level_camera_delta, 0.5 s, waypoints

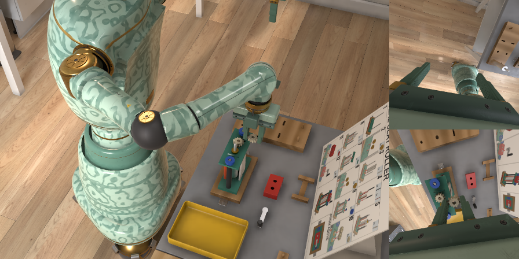R 140 1087 921, -1 100 -2, 92 1 -38, 28. L 247 1010 1391, 0 100 0, -37 0 -93, 110. Base. Camera 1280, -1 75 66, 100 2 0

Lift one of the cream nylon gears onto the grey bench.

R577612515500500499491 L500500500 B500500500
